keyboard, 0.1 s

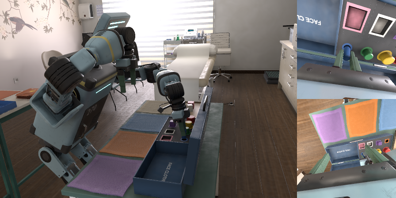R -104 287 1049, 0 100 0, 29 0 96, 110. L 133 545 1096, 17 98 -5, 29 0 96, 20. Base. Camera 654, -2 32 95, 100 7 0

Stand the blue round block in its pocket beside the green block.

L> f2 x6
